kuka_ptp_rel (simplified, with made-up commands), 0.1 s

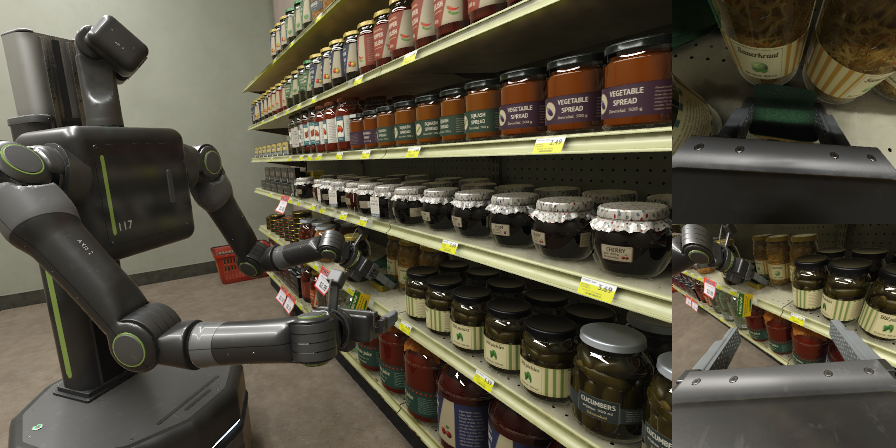R joints 35 -5 61 75 -79 97, 591 73 90, 3 98 -21, 100 -3 0, 110. L joints 2 28 105 -10 -75 -127, 506 482 18, 53 54 -66, 71 -70 -1, 69. Torso joints 290. Camera 869 -651 411, -40 90 -17, 92 39 -8

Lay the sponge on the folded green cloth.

L: PTP_REL {A1 -0.03, A2 -0.96, A3 0.51, A4 -0.83, A5 -0.43, A6 -0.37}
L: GRIP(68.0)
